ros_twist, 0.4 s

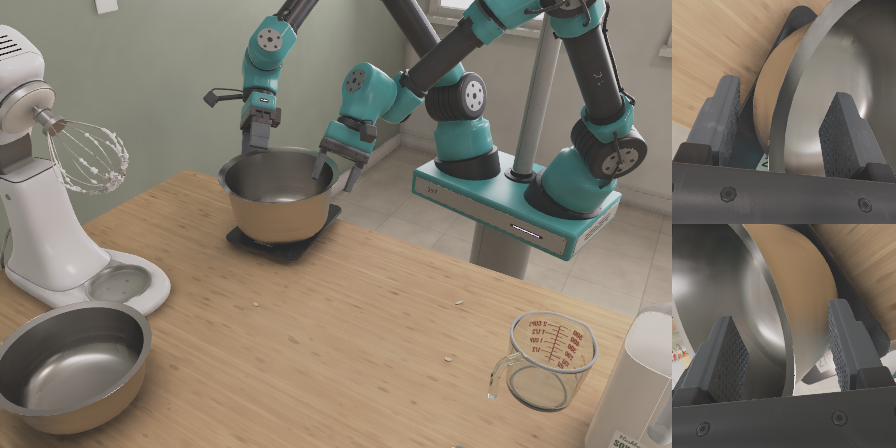R 664 -281 150, 54 46 -70, -20 -74 -64, 58. L 628 -85 134, 61 9 -79, 59 -71 38, 57. Camera 1290 572 641, -60 -58 -55, -70 71 0

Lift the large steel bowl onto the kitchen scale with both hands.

right_twist: {linear: {x: -0.048, y: -0.072, z: 0.118}, angular: {x: 0.00, y: 0.00, z: 0.00}}
right_gripper: {position: 0.085}
left_twist: {linear: {x: -0.057, y: 0.011, z: 0.135}, angular: {x: 0.00, y: -0.01, z: 0.00}}
left_gripper: {position: 0.084}
